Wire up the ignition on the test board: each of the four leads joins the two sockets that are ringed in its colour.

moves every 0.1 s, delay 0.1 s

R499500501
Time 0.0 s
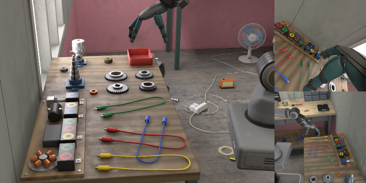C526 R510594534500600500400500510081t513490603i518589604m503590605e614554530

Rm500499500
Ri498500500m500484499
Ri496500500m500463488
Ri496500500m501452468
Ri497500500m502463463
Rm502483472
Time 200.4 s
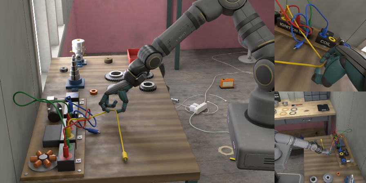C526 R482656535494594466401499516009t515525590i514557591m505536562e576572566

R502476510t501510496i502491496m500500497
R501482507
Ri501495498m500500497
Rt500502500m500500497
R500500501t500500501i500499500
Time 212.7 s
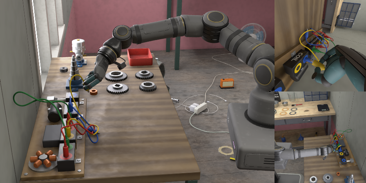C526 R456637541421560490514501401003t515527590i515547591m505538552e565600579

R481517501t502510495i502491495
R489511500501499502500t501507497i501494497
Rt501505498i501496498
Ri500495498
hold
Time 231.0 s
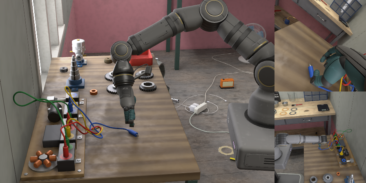C526 R497652512518598499495500400015t514520591i514559591m505536562e559584560

R486495501499499479500
R486498501499500480500
R487502501500500482500
R490506501500500486500
R495505501500500492500
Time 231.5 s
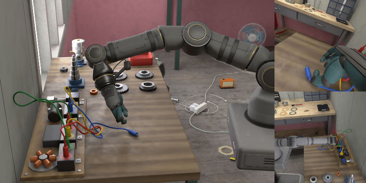C526 R493650512545589498496499400015t514520591i514559591m505536562e545601549

hold
R500500501500500499500
hold
hold
R500499501
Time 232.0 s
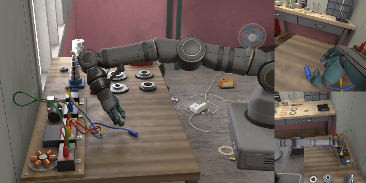C526 R491652512554584498496500400015t514520591i514559591m505536562e542609543

R501499501500501500500
R502501501500504500500
R504504502500509500500
R506505502500514500500
R507506503500519500500
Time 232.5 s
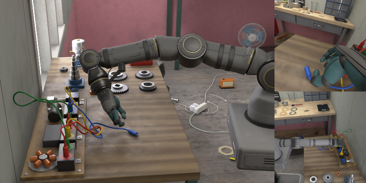C526 R492652512554584496492500400015t514520591i514559591m505536562e543606546

R508506503500521500500
R508507503499522500500
R507507502499522500500
R507507502499523500500
R506508502500523500500
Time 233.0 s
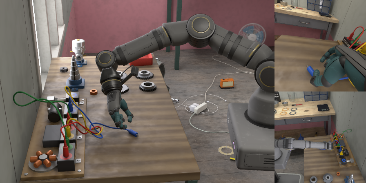C526 R495655512551584479462500407015t514520591i514559591m505536562e552594560

R506508502500522500500
R505508502500521499500
R505508502500520499500
R504509502500515500500
R503510501500510500500t500503500i500497500
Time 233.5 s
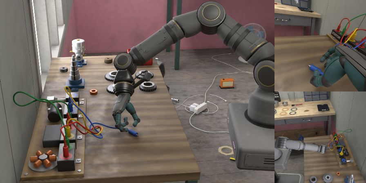C526 R497659512542583465436500423015t514520591i514559591m505536562e561586567

R502510501t500505500i500495500
R501509501
R501506501i500495500
Ri500495500
R500501500t500501500i500495500
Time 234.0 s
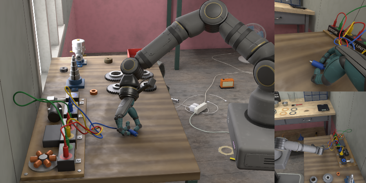C526 R498663513538583460427500431008t514524591i515554592m505536562e563586568

Rt500502500i500495500
Rt500503500i500495500
Rt500501500i500500499
Rt501502498i501497498m500500499
Rt501506497i502493496m500500498
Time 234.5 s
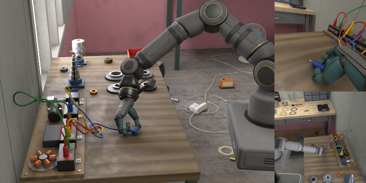C526 R498663513538583460427500431004t514526591i515549592m505536562e563586568

Rt501509496i502490495m500500497
Rt500505498i501494497m500500497
R500498500t500502499i500498499m500500497
R500491500m500500497
R499481501500500501500
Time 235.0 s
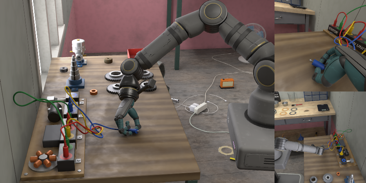C526 R498663513538583460427500431003t515527590i516548591m505536559e563586568

R496471504500499504500t500505499i500495499m500500497
R493466507501497508500
R491465510502495514500
R489468512503493518500t501505498m500501498
R487471514504493521500
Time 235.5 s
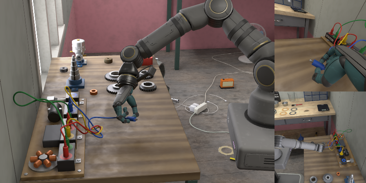C526 R496652515532587462430495429003t514527591i515548592m506536555e567581568

R485474515505492521500
R483476517506492522500
R482479518506492522500
R480481519507493521500
R480483520507493521500
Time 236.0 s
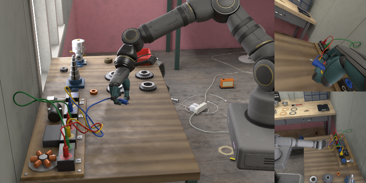C526 R488641522506596472443480420003t515527590i515548592m506537553e571578569

R479486521508493521500
R479487522508493521500
R478489522509493521500
R478491522510493521500
R477494522510494521500t501505498i502494496
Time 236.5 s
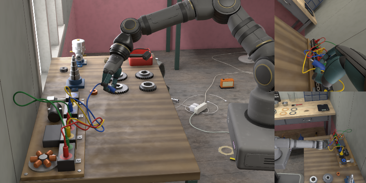C526 R478634531477596482460474412003t515527590i515548593m506537553e572580572

R477496522511494521500t501506498i502493495
R477498522511494520500t501507497i502492495
R477500522512494520500t501508497i501491495
R477502522512494519500t501509496i501491495m500500499
R476504522513495519500t502510496
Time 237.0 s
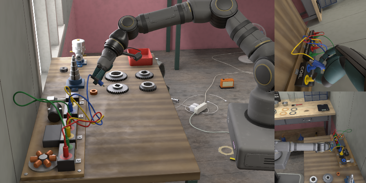C526 R467633541449586494476479405003t515527590i517547591m506537553e571585575

R476507521513495519500i500491494
R477510520514495519500t502508497i499492495
R478513519514495519500t502506498i499493496
R479516517514496518500i501494497
R479518517512497515500t502505498i500495497
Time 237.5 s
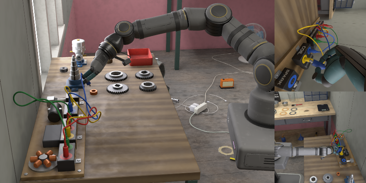C526 R456636551427568504489494401002t514527590i516547591m506537552e568593578

R480518518510498512500t501504499i500496498
R484515519506499507500
R488510519
R493505513501500501500
hold
